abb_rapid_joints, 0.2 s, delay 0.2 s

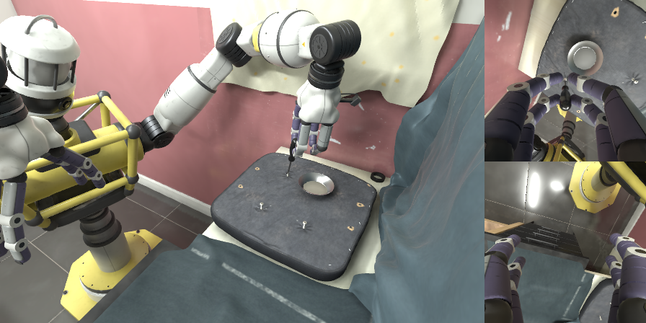R joints 126 20 -65 101 125 -115 -30, 479 -83 217, 0 0 -100, -58 81 0, 202, tips 29 -117 235, 29 116 235, -29 116 235, -29 -116 235. L joints 160 35 -146 70 -49 111 -31, 680 598 219, -20 14 -97, 70 -67 -25, 11, tips 29 19 235, 29 -18 235, -29 -22 235, -29 24 235. Torso joints 222. Camera 1106 -32 672, -62 53 -58, 65 76 0
T_ROB_R: MoveAbsJ [126.1,20.3,-64.9,101.5,125.4,-115.1,-30.3], vmax, fine, tool0;
T_ROB_R: g_MoveTo 201.7;
T_ROB_R: Set_thumb [29.5,-116.6,234.6];
T_ROB_R: Set_index [29.5,116.4,234.7];
T_ROB_R: Set_middle [-29.5,116.4,234.7];
T_ROB_R: Set_ring [-29.5,-116.4,234.7];
T_ROB_L: MoveAbsJ [160.2,35.2,-146.5,70.1,-49.5,110.8,-31.2], vmax, fine, tool0;
T_ROB_L: g_MoveTo 11.2;
T_ROB_L: Set_thumb [29.5,18.5,234.8];
T_ROB_L: Set_index [29.5,-18.3,234.8];
T_ROB_L: Set_middle [-29.5,-21.7,234.8];
T_ROB_L: Set_ring [-29.5,23.7,235.2];
Set_torso [222.1];

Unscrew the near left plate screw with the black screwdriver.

T_ROB_R: MoveAbsJ [126.2,20.2,-64.9,101.3,125.5,-115.2,-30.4], vmax, fine, tool0;
T_ROB_R: Set_index [29.5,116.3,234.7];
T_ROB_R: Set_middle [-29.5,116.3,234.7];
T_ROB_R: Set_ring [-29.5,-116.3,234.7];
T_ROB_L: MoveAbsJ [161.7,36.1,-147.1,72.1,-50.1,112.1,13.2], vmax, fine, tool0;
T_ROB_L: g_MoveTo 11.8;
T_ROB_L: Set_thumb [29.5,19.0,234.3];
T_ROB_L: Set_index [29.5,-18.5,234.9];
T_ROB_L: Set_middle [-29.5,26.1,209.1];
T_ROB_L: Set_ring [-29.5,-26.0,209.0];
